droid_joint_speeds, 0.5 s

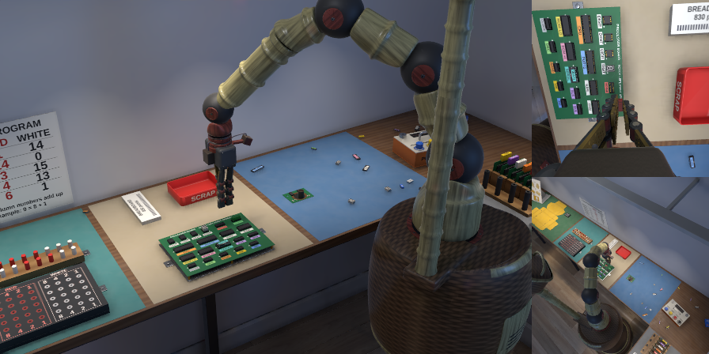R joints -22 22 30 84 -1 43 -52, 595 225 89, 1 -1 -100, 96 -27 1, 9. Torso joints 248. Base. Camera -520 1213 990, 60 -63 -49, -73 -69 -1

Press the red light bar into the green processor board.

[-0.09, 0.07, 0.04, -0.02, 0.00, -0.08, 0.09, 1.00, 0.000, 0.000, 0.000, 0.000]
